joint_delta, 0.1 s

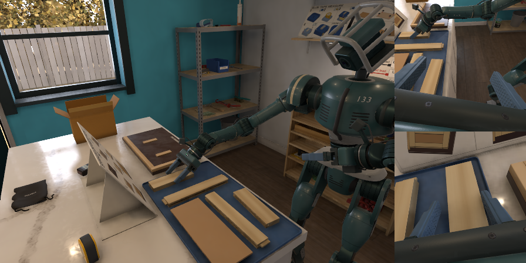R joints 36 40 -26 77 -152 45 23, 674 -399 31, 82 -8 -56, -10 -99 0, 70. L joints 45 31 -20 106 -75 88 -54, 427 77 237, -9 -90 -43, -95 21 -24, 110. Torso joints 443. Base. Camera 1126 380 626, -55 -73 -40, -79 62 -3

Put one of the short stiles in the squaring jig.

R497496499495495494502500
